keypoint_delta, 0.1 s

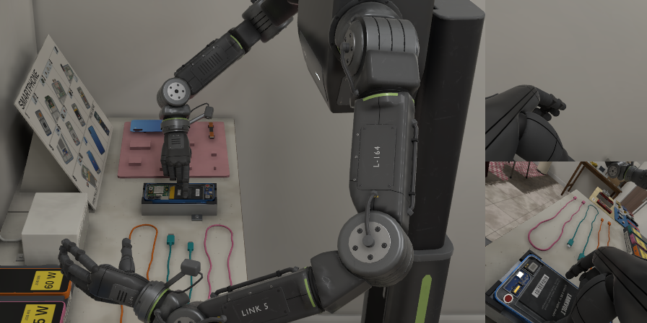R -99 916 1568, 10 99 -1, 3 -1 -100, 39, tips 13 6 104, 13 79 106, 5 37 58, -9 35 52, -18 34 47. L -204 722 1040, -43 -17 89, 86 23 46, 81, tips 13 10 103, 18 -89 104, 3 -89 105, -11 -90 102, -24 -88 86. Base. Camera 971, 1 48 88, 100 -3 0

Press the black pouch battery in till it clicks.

R498486496500499508500499496t500493500i500501499m500500503r500500502l500500500 L500500500 B500500500
